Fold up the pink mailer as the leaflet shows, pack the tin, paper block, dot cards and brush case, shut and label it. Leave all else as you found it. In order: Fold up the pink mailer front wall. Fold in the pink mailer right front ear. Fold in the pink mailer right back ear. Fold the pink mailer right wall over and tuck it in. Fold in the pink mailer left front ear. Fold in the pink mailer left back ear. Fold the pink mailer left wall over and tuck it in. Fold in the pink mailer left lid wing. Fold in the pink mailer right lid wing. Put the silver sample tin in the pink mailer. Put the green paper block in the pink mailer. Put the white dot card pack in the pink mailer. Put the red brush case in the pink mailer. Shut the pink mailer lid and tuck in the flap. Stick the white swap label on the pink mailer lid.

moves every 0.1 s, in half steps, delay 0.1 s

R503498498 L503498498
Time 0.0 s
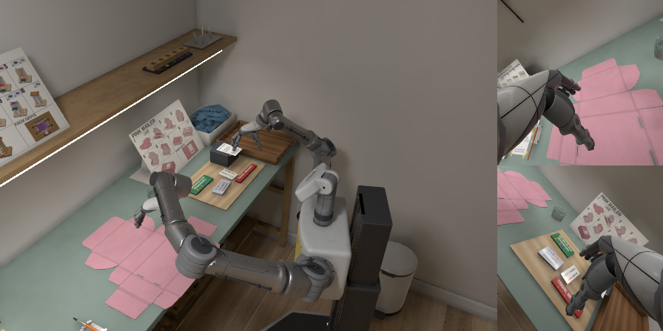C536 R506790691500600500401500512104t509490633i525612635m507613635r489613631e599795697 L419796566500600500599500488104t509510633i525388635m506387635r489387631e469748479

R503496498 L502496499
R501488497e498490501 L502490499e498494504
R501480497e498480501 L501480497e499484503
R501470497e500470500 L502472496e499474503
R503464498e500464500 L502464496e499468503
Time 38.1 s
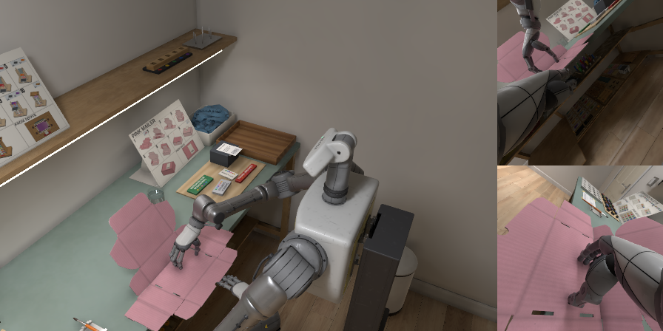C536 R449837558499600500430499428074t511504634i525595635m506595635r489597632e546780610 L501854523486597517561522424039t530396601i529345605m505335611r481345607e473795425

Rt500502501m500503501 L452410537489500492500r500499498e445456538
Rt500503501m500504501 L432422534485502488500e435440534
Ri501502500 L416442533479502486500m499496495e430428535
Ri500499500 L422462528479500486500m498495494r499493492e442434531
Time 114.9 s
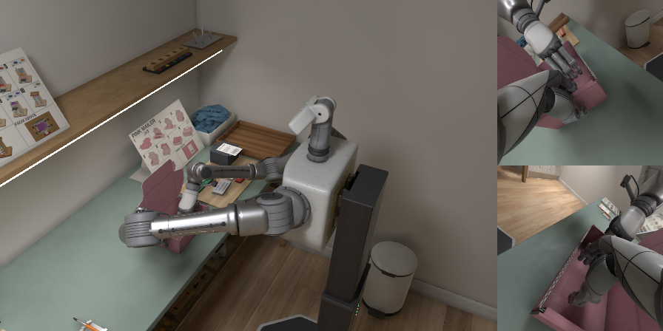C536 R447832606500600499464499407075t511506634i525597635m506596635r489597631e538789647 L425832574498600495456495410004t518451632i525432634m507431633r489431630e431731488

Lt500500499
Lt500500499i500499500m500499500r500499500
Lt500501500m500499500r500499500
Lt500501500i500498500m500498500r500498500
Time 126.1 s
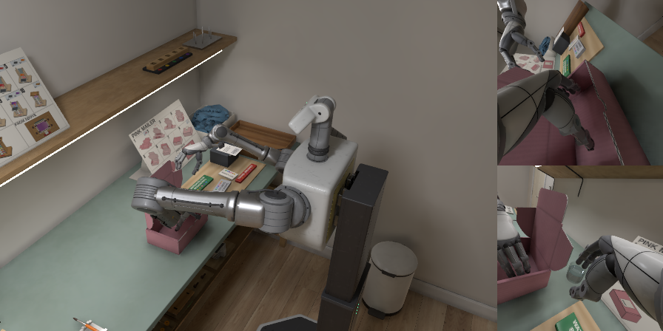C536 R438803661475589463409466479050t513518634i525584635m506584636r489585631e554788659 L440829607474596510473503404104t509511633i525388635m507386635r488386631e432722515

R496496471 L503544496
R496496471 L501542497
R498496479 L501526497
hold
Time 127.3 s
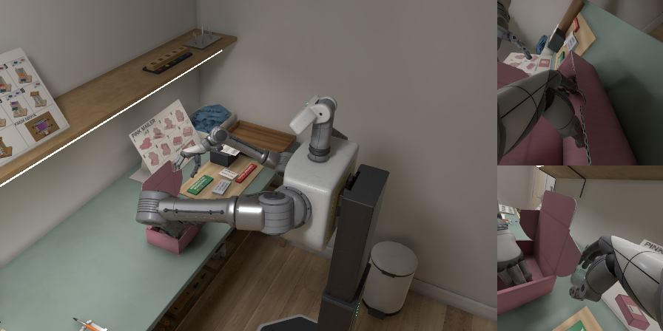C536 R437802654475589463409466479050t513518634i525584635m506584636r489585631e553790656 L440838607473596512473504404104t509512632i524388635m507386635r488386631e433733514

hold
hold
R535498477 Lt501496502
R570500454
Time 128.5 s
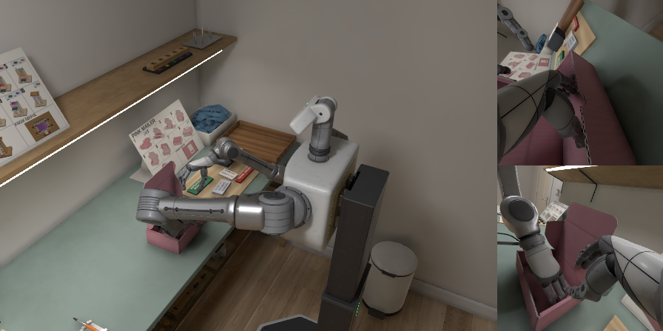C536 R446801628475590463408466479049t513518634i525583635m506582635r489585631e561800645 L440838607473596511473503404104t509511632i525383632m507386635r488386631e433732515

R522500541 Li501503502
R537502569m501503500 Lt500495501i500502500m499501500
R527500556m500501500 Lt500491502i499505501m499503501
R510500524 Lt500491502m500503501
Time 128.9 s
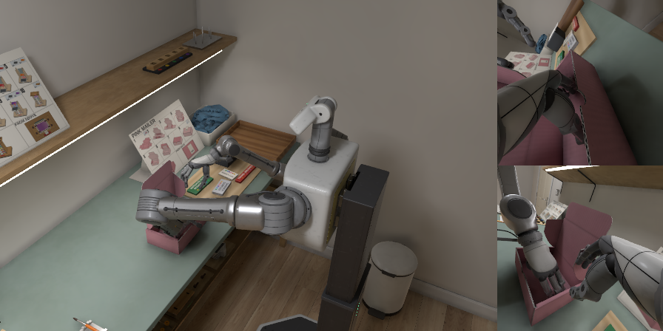C536 R450801635475589463408466479050t513517634i525583635m507584635r489585631e565799649 L440838607473596511473503404104t509511633i526383633m507387635r488386631e433732515

Lt500489503i499506502
Rm500499500 Lt500488503i500506502m500502500
Lt500489503
R507498501500502500500t500499500i500503500m500501500r500501500 L503502496t500485503i500507502m500503500r500504500
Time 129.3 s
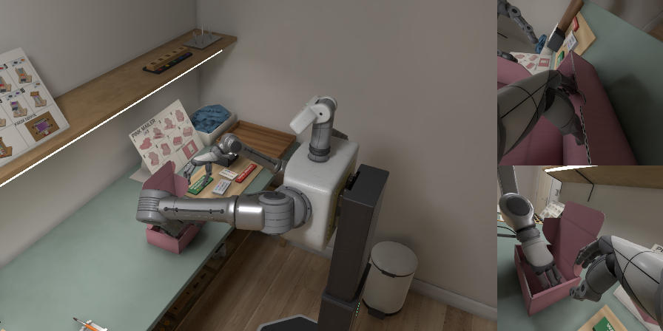C536 R451801638475589463409466479050t513517634i525583635m507584635r489585631e566798651 L440838607473596511473503404104t509510633i525384633m506388635r488386631e433732515

R540498515505512497500t499495500i499507500m500505500r500505500 L509466495502498499500t500473504i500514504m500506501r500505500
R572500530512522493500t499492500i499512500m500509500r500508500 L515422494t501459503i499521504m500510501
R588498537516530492500t498490500i500511500m500510500r500510500e573516488 L519396497500496500500t501464497i499520504m500513500r500504500
R582498536516530492500t499491500m500508500r500508500e560514484 L519398492500494500500t500476495i499515503m500510500r500506500
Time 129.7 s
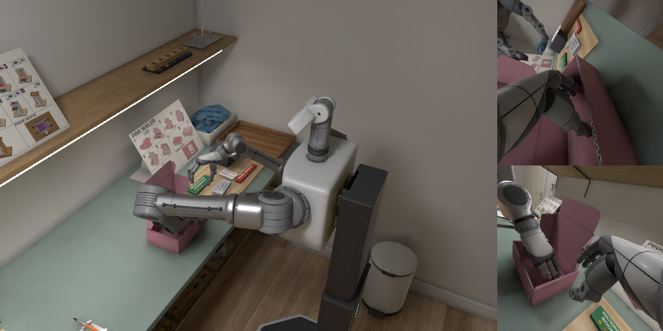C536 R458802642474591468406468485061t512513634i524591635m507589635r489590631e574800650 L441831607473596511474504404072t512485637i524398636m506395636r488391631e432725515

R551500527511524492500m500505500 L511428490501494497500t495532497i501493498m500498499r500502500
R517502511506512494500 L502468492501496497500t494536500i501492497m500498500r500503500
R498502501 Lt496525499i501495497m500502500r500506500
Lt500501498i501504499m500508500r500509500
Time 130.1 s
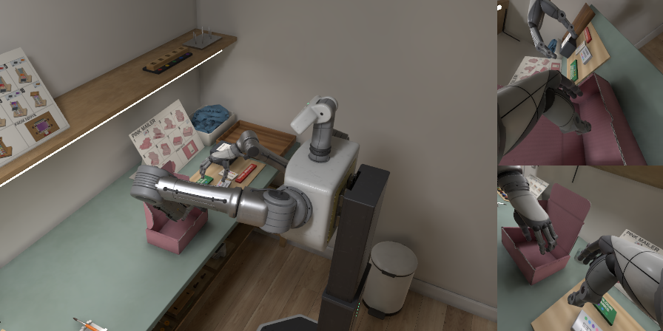C536 R469802648474594480404473499077t511504634i525597635m507597635r489597631e582802648 L444816606473596511477505403075t511493636i524402637m506400635r488395631e432710515

Lt501493500i500508500m500510500r500510500
Lt501491500i500504500m500505500r500510500
Lt501496500i500504500m500505500r500505500
L501498497t500498500i500504500r500505500
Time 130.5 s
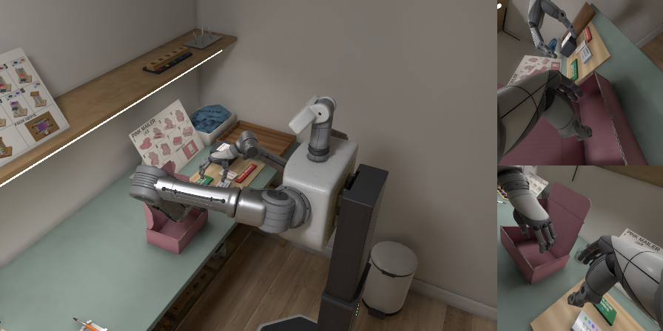C536 R469802648474595480404474498077t511504634i525597635m507597635r489597631e582802648 L443817606473596510477504403066t512491634i525409636m506410636r488407631e432710515

R502498504502504499500 L500490491502496499500t500497500
R508498511505510497500 L501476481504492495500t500493500i500503500m500502500
R508500516506512494500 L498466454506486490500t501479497i499510499m500506499
R502502517505512493500 L491466423507480487500t500500499i500501500m501500500
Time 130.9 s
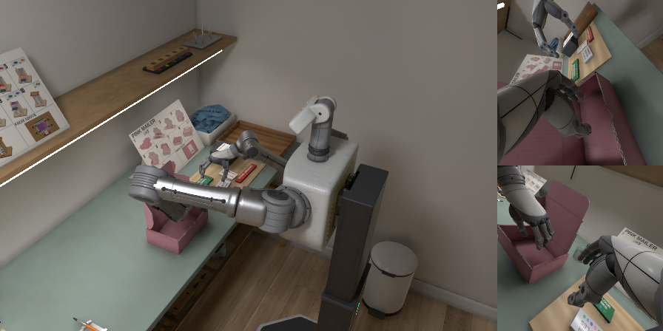C536 R469802650475595482403475501077t511504634i525597635m507597635r489597631e583802648 L443815604474596511480506402057t512486634i525412636m506413635r488412631e432709512

R494504514505512493500 L485472399509478486500t499505500i500498500
R491506514505512493500 L482480389509480486500e494508370
R490506512504510495500 L483484387507482487500
R493504513504510495500 L485486386507482487500
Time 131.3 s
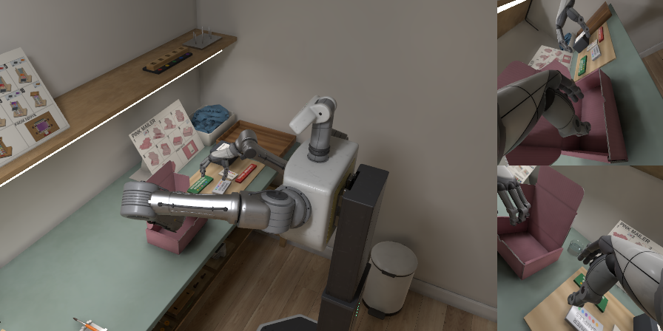C536 R469803653478597487403479509077t511504634i525597635m507597635r489597631e580802648 L441809586481597513495513401055t513485634i524414636m507413635r488412631e430708489

R493506513504510495500 L485486386507482487500
R493506513503510494500 L485486386507480487500
R494508514503510494500 L483484396506478486500
R496508518503512494500 L485484408508478485500e547508392
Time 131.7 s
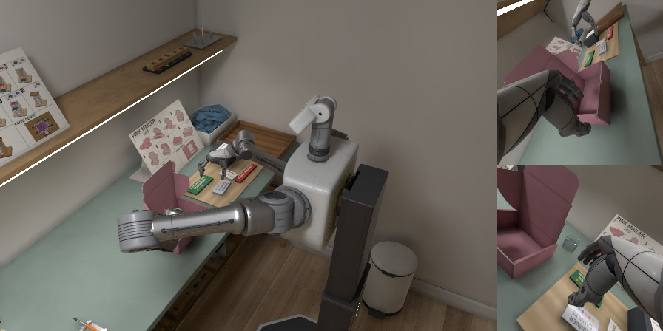C536 R467805657481598491403483515077t511504634i525597635m507597635r489597631e577802647 L438806564488598517510518402056t513485634i524413636m507413635r488412631e435710460

R499510523503512494500 L486482439515480485500
R502510526505510493500 L484480470520482487500
R508510528504508491500 L469478494526486489500
R511510530504508491500 L453480505529488491500
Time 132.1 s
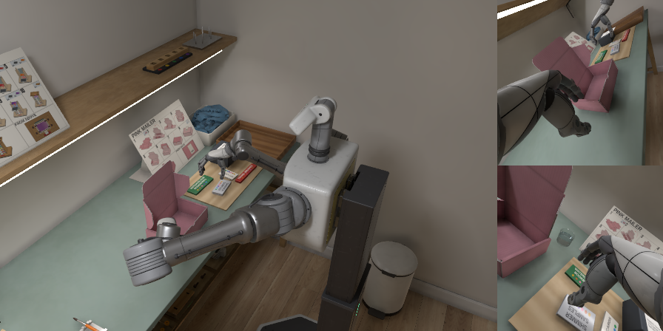C536 R466807661485599495403487522077t511504634i525597635m507597635r489597631e575802648 L435802550494597525526525407056t513485634i524413636m507413635r488412631e445715440

R514508531502506492500 L430482510533488494500
R519508531504506491500 L411482516535488493500
R522510533503506489500 L398482520535488493500
R524510533502506492500 L394482527533488494500
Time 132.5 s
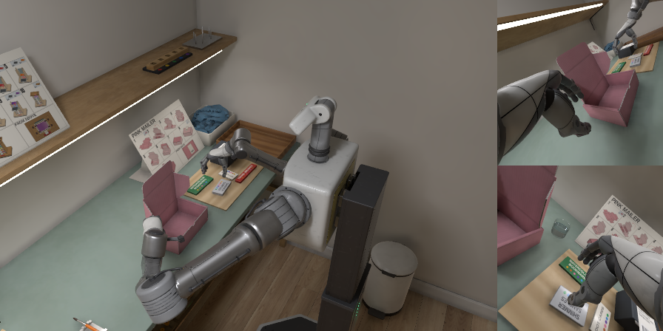C536 R469809667492600498404493527077t511504634i525597635m507597635r489597631e575800650 L422797553497590544534543416056t513485634i524413636m507413635r488412631e454737430

R524508533502506492500 L396484535531488495500
R526510532502506492500 L399484540531488495500e509614568
R520508525502504495500 L423488534523490497500
L460494519513494500500
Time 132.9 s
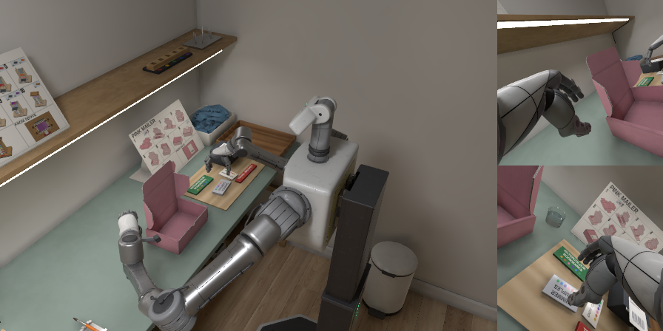C536 R474811674498600500405498531077t511504634i525597635m507597635r489597631e577798653 L400794559497578563542558430056t513485634i524413636m507413635r488412631e457761438

R505498502
hold
hold
hold
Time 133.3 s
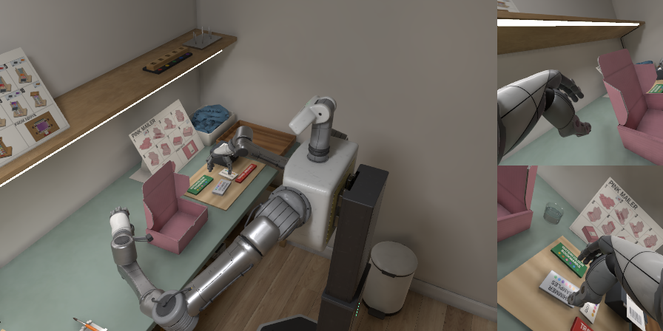C536 R475812676499600500405499531077t511504634i525597635m507597635r489597631e578798653 L395793562496574567544561434056t513485634i524413636m507413635r488412631e458766442

hold
R503500501 L501500502
hold
hold
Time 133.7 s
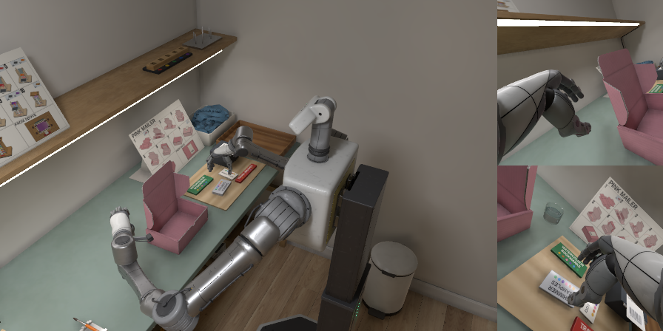C536 R475812676499600500405499531077t511504634i525597635m507597635r489597631e578798653 L395793562496574567544561435056t513485634i524413636m507413635r488412631e458767443

hold
R504536500500502500500
R507572501500506500500
R509584500500506500500
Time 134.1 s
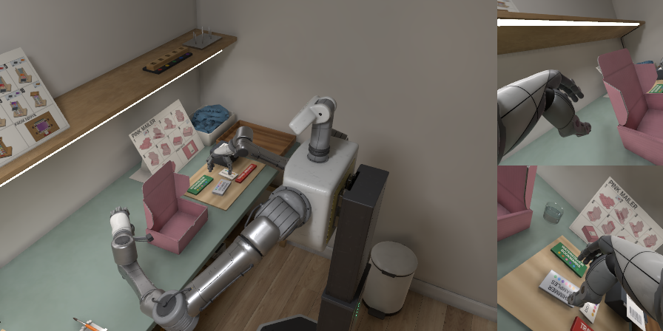C536 R475814676499600500405499532077t511504634i525597635m507597635r489597631e579799652 L395793562496574567544561435056t513485634i524413636m507413635r488412631e458767443

R507572501502506499500
R504558500
R504548498501504502500
R502534499
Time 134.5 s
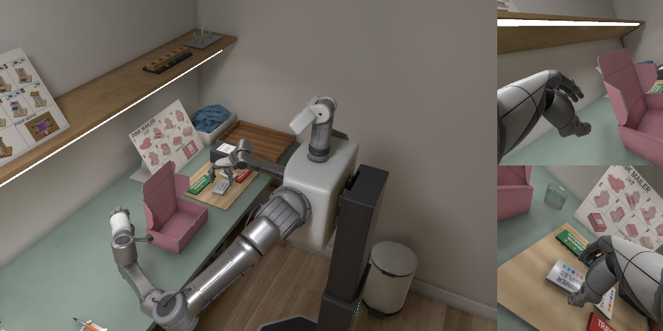C536 R476830676500600500407500535077t511504634i525597635m507597635r489597631e582803646 L395793562496574567544561435056t513485634i524413636m507413635r488412631e458767443

R502524499
R503514501
hold
hold
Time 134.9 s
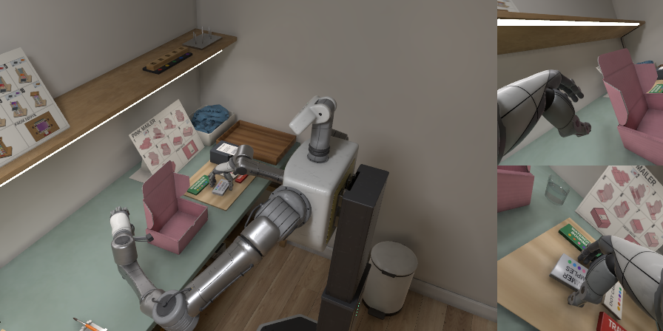C536 R476836676499600500407499536077t511504634i525597635m507597635r489597631e583804644 L395793562496574567544561435056t513485634i524413636m507413635r488412631e458767443

Rt501503500i500496500m500496500r500497500
R503500501500500500500t501507500i500493500m500493500r500493500
Rt502510500i500490500m500490500r500490500
Rt502512500i500490500m500489500r500489500
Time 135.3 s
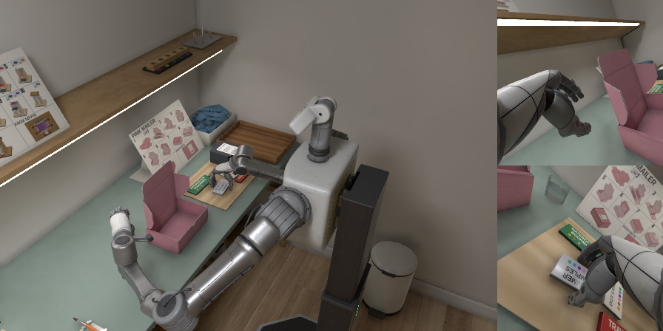C536 R476836676499600501407499537072t511505634i525594635m507594635r489594631e583804644 L395793562496574567544561435056t513485634i524413636m507413635r488412631e458767443

Rt502511500i500489500m500489500r500489500
Rt502511500i500489500m500489500r500490500
Rt500499500i500499500m500499500r500495500
Rt500506500i500499500r500499500
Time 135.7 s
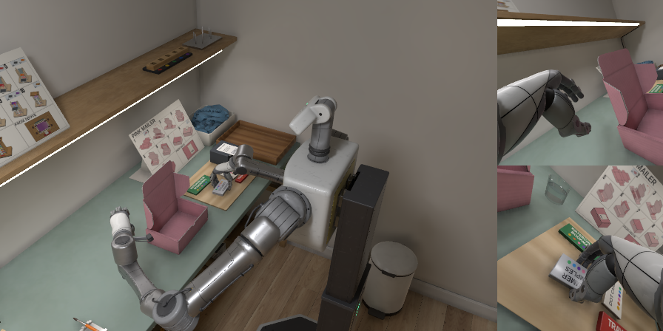C536 R476836676499600500407499536053t512513634i525582636m507582636r489581632e583804644 L395793562496574567544561435056t513485634i524413636m507413635r488412631e458767443

Rt501512499i500497499m500500499r500499499
Rt501517498i499494499m500497499
R502488499t501516498
R502462499t501517498i499492499m500495499
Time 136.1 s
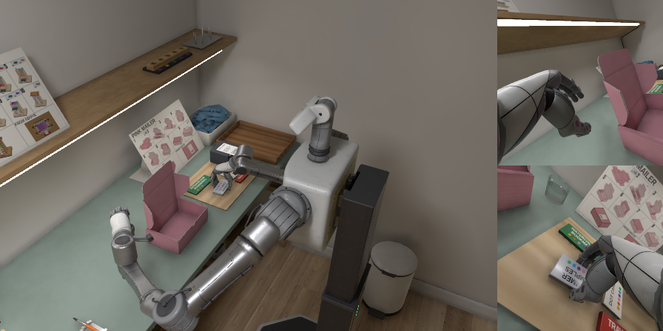C536 R476836676499600500407499536052t513514634i525582635m507582635r489582631e583804644 L395793562496574567544561435056t513485634i524413636m507413635r488412631e458767443

R499432494t501516498i500491499m500494499r500498500
R496410480t501516498
R490412460t501516498
R486432439500502500500t501516498
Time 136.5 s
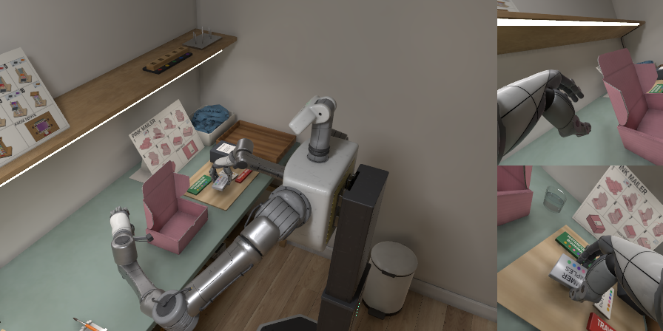C536 R476824674499600501407499537051t513514634i525582636m507582635r489582631e581803647 L395793562496574567544561435056t513485634i524413636m507413635r488412631e458767443

R481456422t501516498
R476470404499504498500t501516498
R474478396499504498500t501516498
R470482392t501516498
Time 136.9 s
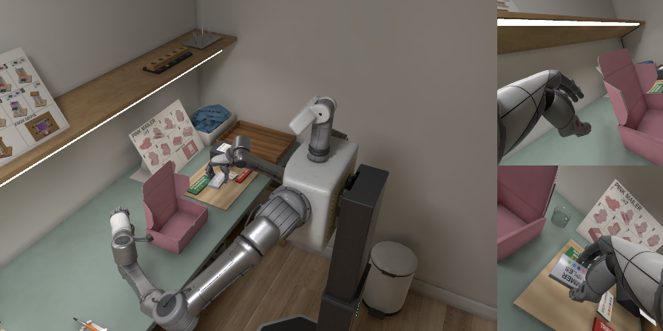C536 R472814659499600501408499538051t513514634i525581636m507582635r489582631e574804643 L395793562496574567544561435056t513485634i524413636m507413635r488412631e458767443

R468488392500502500500t501516498
R467492395500504500500t501516498
R459496397t501516498
R449498403t501516498
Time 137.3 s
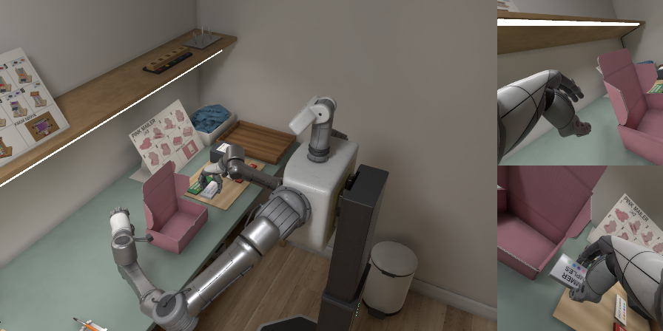C536 R465811637499600501409498541051t513514634i525581636m507582635r489582631e563808633 L395793562496574567544561435056t513485634i524413636m507413635r488412631e458767443

R438498408t501516498e429486481
R432498414497500499500t501516498e427472507
R430500424t501516498e424460527
R431500430498502501500t501516498e424456522
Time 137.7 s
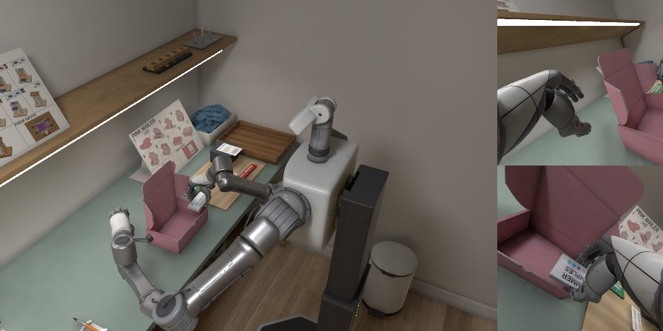C536 R453811618500600501409499541051t513514634i525581636m507582635r489582631e550806627 L395793562496574567544561435056t513485634i524413636m507413635r488412631e458767443

R441514441t501516498e436460520
R452536453t501516498e462478504
R464564467t501516498e480488506
R474582477t501516498e493492508
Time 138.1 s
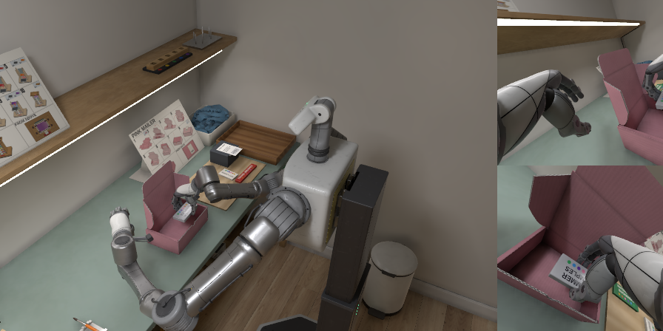C536 R440815605500600501410499543051t513514634i525581636m507582635r489582631e537798630 L395793562496574567544561435056t513485634i524413636m507413635r488412631e458767443

R482584491t501516498e502498504
R488568499t501516498e504504495
R493550504t501516498
R495538507t501516498
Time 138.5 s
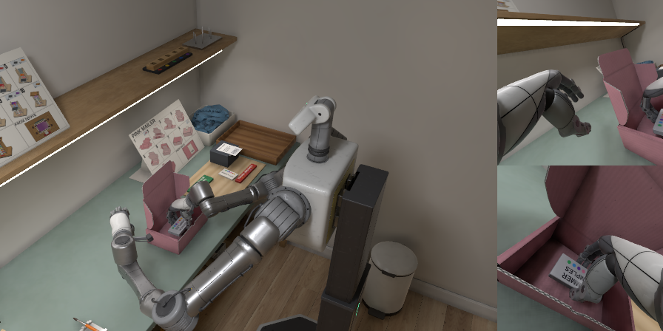C536 R435831601500600501409500542051t513514634i525581636m507582635r489582631e536798630 L395793562496574567544561435056t513485634i524413636m507413635r488412631e458767443

R497526506t501516498
Rt501516498
Rt501516498
Rt501516498
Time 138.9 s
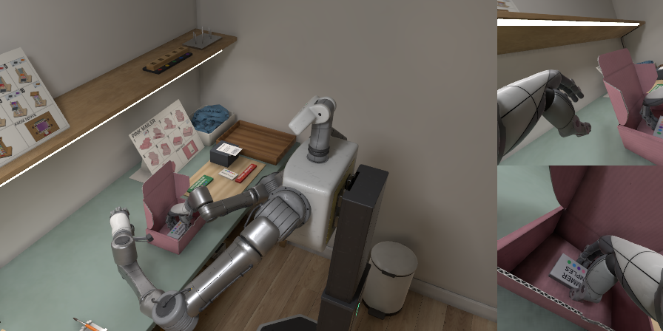C536 R434837602499600501409499542051t513514634i525581636m507582635r489582631e537799629 L395793562496574567544561435056t513485634i524413636m507413635r488412631e458767443

Rt501516498
Rt501516498
Rt501516498
R505498502t501516498
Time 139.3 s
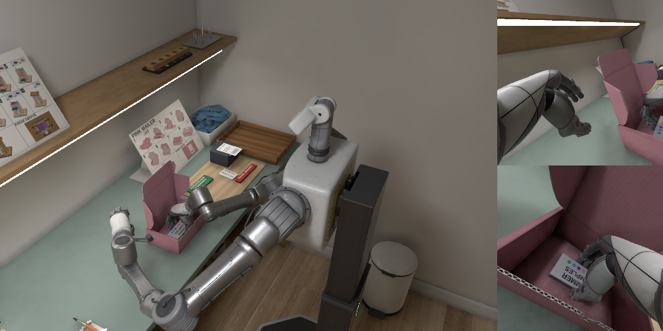C536 R434837602499600500409499542051t513514634i525581636m507582635r489582631e537799629 L395793562496574567544561435056t513485634i524413636m507413635r488412631e458767443

Rt501516498
Rt501516498
Rt501516498
Rt501516498
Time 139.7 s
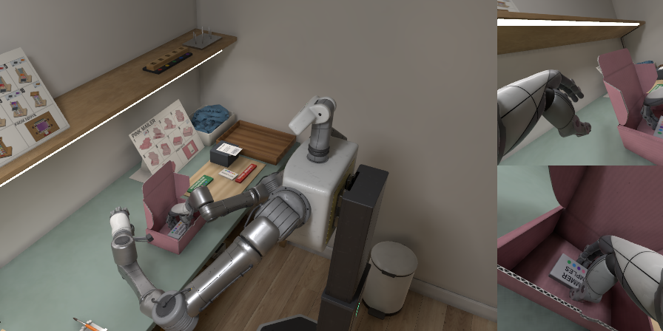C536 R434837602499600500409499542051t513514634i525581636m507582635r489582631e538799630 L395793562496574567544561435056t513485634i524413636m507413635r488412631e458767443

Rt501512499i499494499m499496499
Rt500504500i500498500m500499500r500499500
Rt500499500i500501500m500501500r500501500
hold
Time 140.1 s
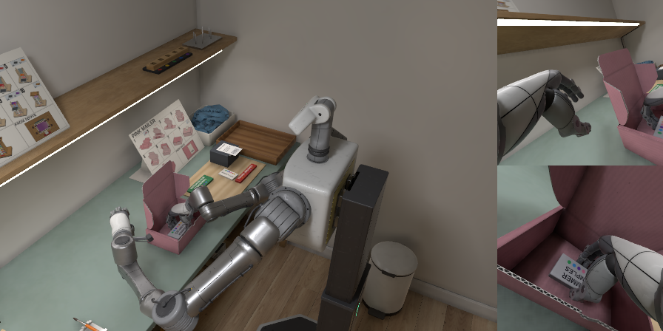C536 R434837602499600500409499542052t513514634i525582636m507582635r489582631e538799630 L395793562496574567544561435056t513485634i524413636m507413635r488412631e458767443

Ri500501500m500501500r500501500
Rt500499500i500501500m500501500r500502500
Rt500497500i500503500m500503500r500504500
Rt499494500i500508500m500508500r500509500
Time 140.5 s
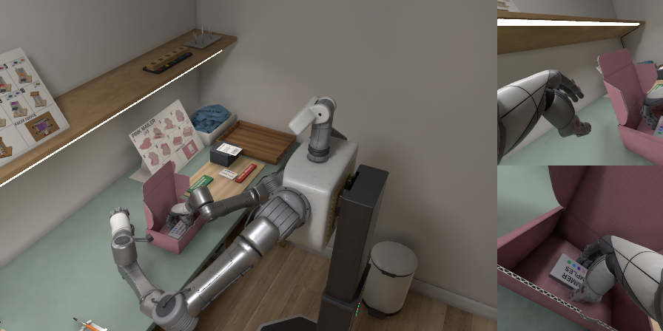C536 R434837602499600500409499542055t512512634i525583636m507584635r489584631e538799630 L395793562496574567544561435056t513485634i524413636m507413635r488412631e458767443

Ri500509500m500509500r500509500
Rt500498500m500506500r500506500
Rt500501500
Rt500502500
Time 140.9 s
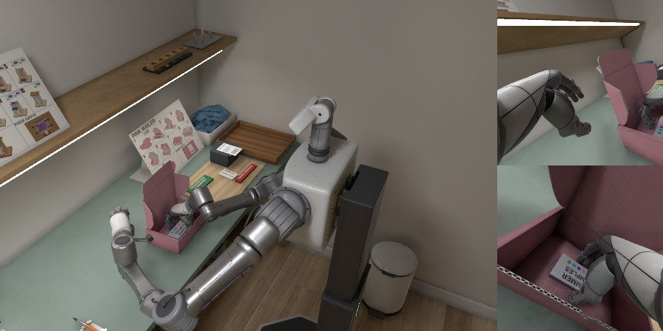C536 R434837602499600500409499542069t511507634i525592636m507592635r489593632e538799630 L395793562496574567544561435056t513485634i524413636m507413635r488412631e458767443

R503490501
R504458498
R505422497
R509410495e476480510
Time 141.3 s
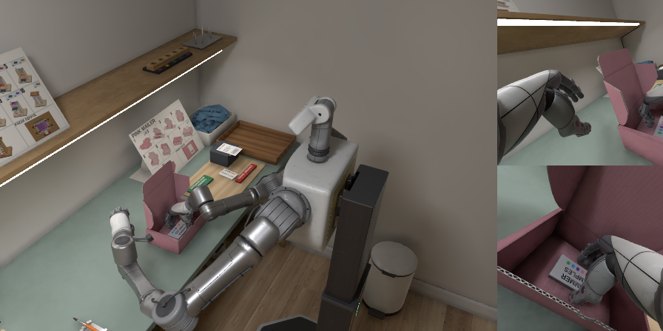C536 R434834602499600500409499542068t512509634i525593636m507593635r489594632e537799630 L395793562496574567544561435056t513485634i524413636m507413635r488412631e458767443

R516416501e481482515
R533428516e499488523
R553440535e520496534
R568458557e542500546
